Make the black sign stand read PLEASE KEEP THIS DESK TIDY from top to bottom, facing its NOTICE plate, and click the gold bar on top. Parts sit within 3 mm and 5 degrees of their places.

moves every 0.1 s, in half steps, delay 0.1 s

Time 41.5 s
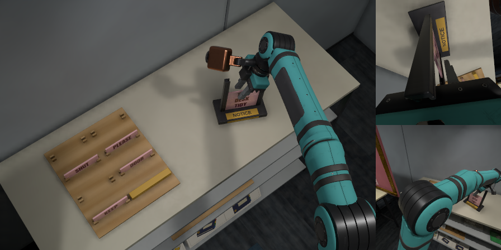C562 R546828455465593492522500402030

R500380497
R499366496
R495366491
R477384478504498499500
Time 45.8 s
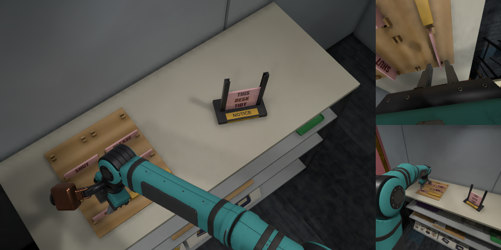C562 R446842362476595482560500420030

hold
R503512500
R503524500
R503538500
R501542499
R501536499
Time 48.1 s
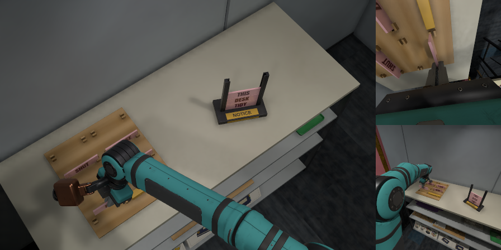C562 R449837365475595483559501419004

R581408572510512502500
R592414583510512502500
R601418589513514502500
R605424594513514502500
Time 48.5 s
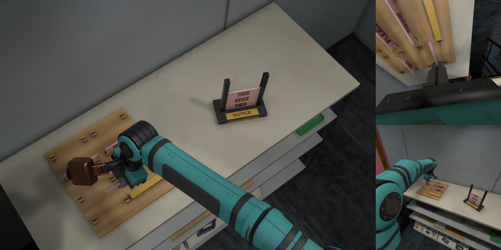C562 R460824376473596489555505417004

R606426595513514502500
R608426594513514502500
R606428595513514502500
R608430594511516500500
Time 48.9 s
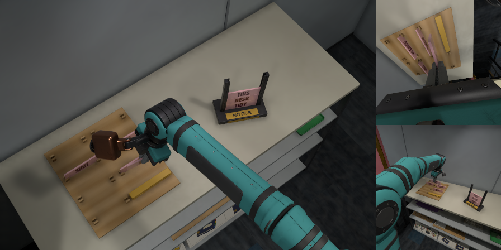C562 R475813390471596496549511413004

R609432595510516502500
R610436597508514500500
R612442598507514502500
R613446600506514500500
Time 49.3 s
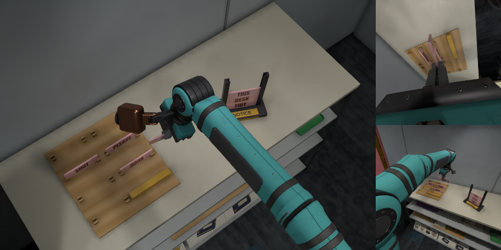C562 R491803405470595503542516410004

R614452598503514500500
R616456600500514500500
R616464600497514500500
R617470598494512500500
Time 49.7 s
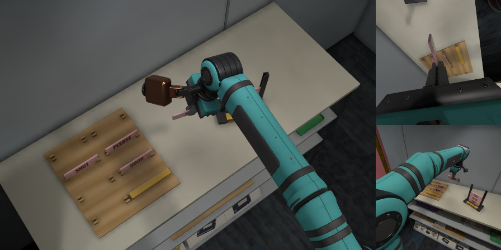C562 R508796421470595506535517408004

R617478598490512498500
R617488598487512498500
R619494597484512498500
R613498594483510499500
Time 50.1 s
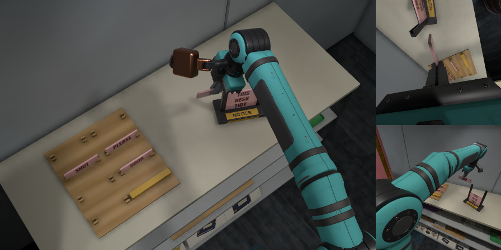C562 R525793436470595503529512405004

R606500587483510499500
R593504575484508498500
R582508563487508498500
R561514547490506498500
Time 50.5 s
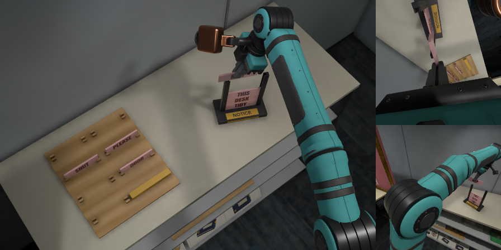C562 R541793450470595496524503403004

R544518532
R526522519
R513520507
hold
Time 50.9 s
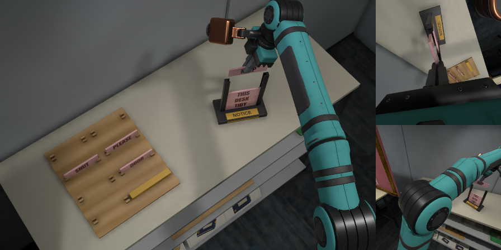C562 R547796455470595493522500402004

hold
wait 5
R499496496
hold
hold
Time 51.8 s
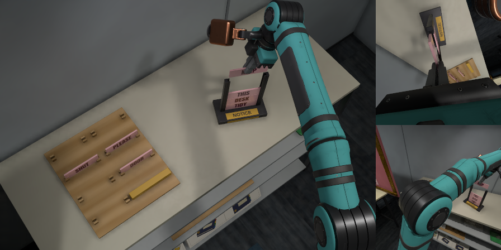C562 R548798456471595493522500402004

R499508496
R499518496
R499526496
R499526496
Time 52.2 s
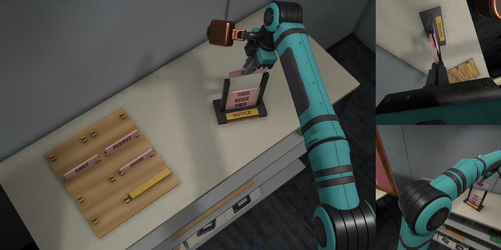C562 R547799456471595493522500402004

R500532497
R500540497
R500558497
R500576497
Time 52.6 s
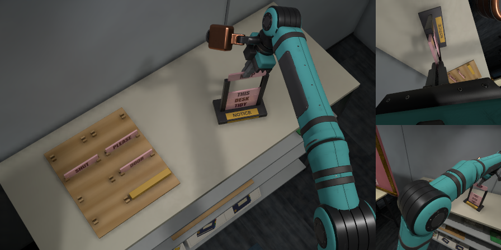C562 R547804456471595493522500402004

R500578497
R500574497
R502556496
R500538497500500500526
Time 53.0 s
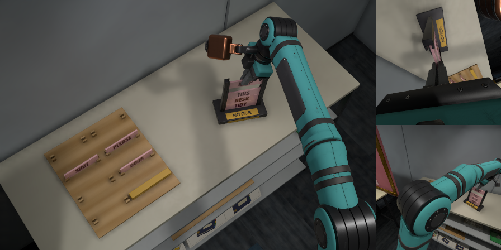C562 R547815456471595493522500402004

hold
R500508497
hold
hold
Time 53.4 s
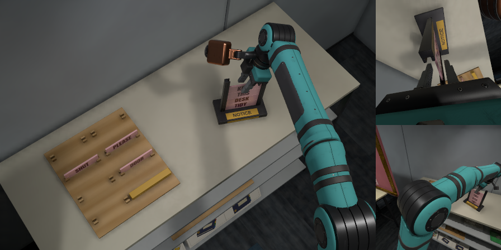C562 R547821455471595493522500402030

hold
R500474497
R500450497
R500416497
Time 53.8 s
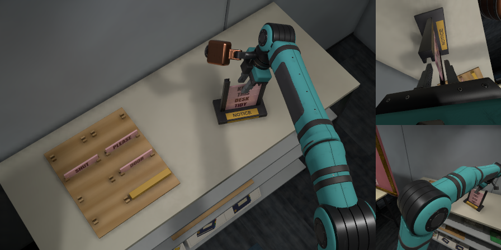C562 R547820455471595493522499402030

R499392496
R485388492503498500500
R465398486506498500500
R430422475511494500500
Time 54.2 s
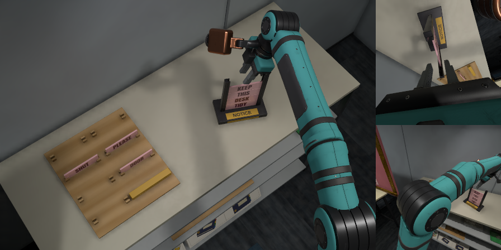C562 R547805455471595493522500403030

R396442463516492502500
R370464455518490502500
R357478450520490503500
R352492450518488502500
